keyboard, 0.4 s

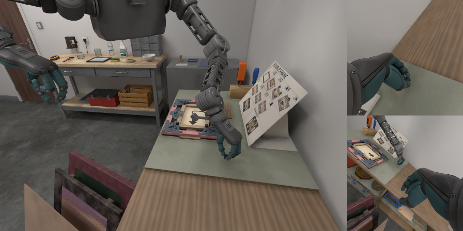R -335 195 446, 0 100 0, 100 0 -3, 20, tips 15 29 124, 24 65 125, 6 64 125, -10 40 66. L 177 490 509, 1 100 0, -72 1 70, 7, tips 15 -34 124, 24 -56 126, 6 -54 125, -10 -42 57. Base. Camera 1392, -2 52 86, 100 5 0

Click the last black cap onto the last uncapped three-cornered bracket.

L> d2 r15 w93 e6 x7 ring 0 -1 -1
